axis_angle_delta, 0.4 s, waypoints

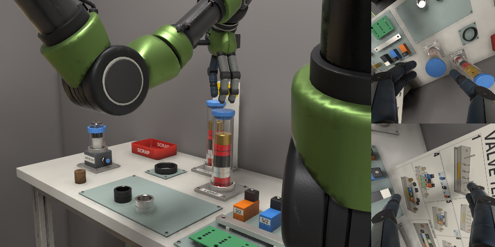R 619 -93 173, 72 10 -69, 69 -28 67, 126, tips 0 -75 146, 12 74 147, -12 74 147. L 645 177 235, 1 0 -100, 64 77 1, 65, tips 0 42 145, 12 -40 146, -12 -40 146. Camera -72 -238 335, 80 57 -20, 58 -81 0

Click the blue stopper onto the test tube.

right position: -0.1 0.0 0.1; rotation: 0.19 -0.88 0.43 0.1; index: 0.0 0.0 0.0; middle: 0.0 0.0 0.0
left position: -7.7 0.5 2.1; rotation: 0.07 1.00 0.03 0.2; gripper: 6.6; thumb: 0.0 0.0 0.1; index: 0.0 -0.1 0.0; middle: 0.0 -0.1 0.0
